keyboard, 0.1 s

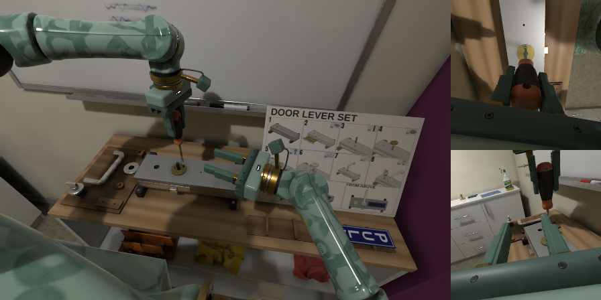R -23 361 339, -92 1 39, 39 -3 92, 44. L -126 338 437, 0 100 -2, -42 -2 -91, 33. Base. Camera 584, 1 69 72, 100 -1 0

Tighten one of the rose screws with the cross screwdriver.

L> d1 s1 q12 x33
